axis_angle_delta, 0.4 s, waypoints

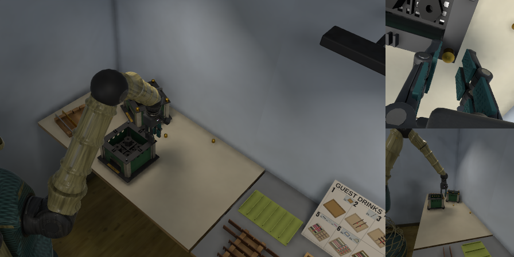R 584 -537 966, 0 0 -100, 75 -66 0, 33. Base. Camera -675 -596 2332, 69 -7 -72, -2 -100 8

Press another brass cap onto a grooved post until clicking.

position: 5.9 -2.2 0.1; rotation: -0.10 0.99 -0.10 0.1; gripper: 4.5
base: 0.0 0.0 0.0
